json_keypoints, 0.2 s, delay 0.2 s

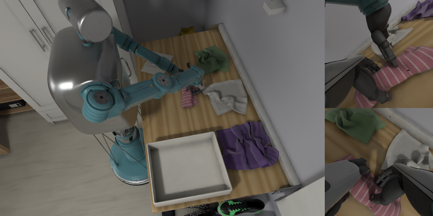R 467 91 808, -53 21 -82, 84 -3 -54, 35, tips 15 22 125, 21 71 126, 4 71 125. L 448 152 797, 6 -12 -99, -100 3 -6, 68, tips 15 -5 124, 21 -88 125, 4 -88 125. Base. Camera 257 -713 1915, 1 55 -84, 98 -18 -11
{"right": {"points": [530.4, 66.3, 907.4, 444.3, 92.0, 823.3, 490.1, 90.2, 793.6], "thumb": [15.3, 21.6, 124.7], "index": [21.2, 71.5, 125.6], "middle": [3.9, 70.9, 125.2]}, "left": {"points": [440.7, 166.7, 915.9, 404.0, 153.6, 794.2, 491.8, 151.3, 799.7], "thumb": [14.9, -5.2, 124.3], "index": [21.5, -88.1, 125.5], "middle": [4.0, -88.2, 125.3]}, "base": [0.0, 0.0, 0.000]}

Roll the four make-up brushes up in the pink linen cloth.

{"right": {"points": [530.8, 65.6, 907.1, 446.4, 91.1, 821.9, 488.4, 89.5, 794.6], "thumb": [15.3, 25.6, 124.2], "index": [21.2, 69.0, 125.6], "middle": [3.9, 68.9, 125.2]}, "left": {"points": [440.7, 166.7, 915.7, 403.9, 153.7, 793.9, 492.0, 151.3, 799.5], "thumb": [14.4, -5.3, 124.3], "index": [21.4, -87.8, 125.4], "middle": [4.0, -87.8, 125.3]}}
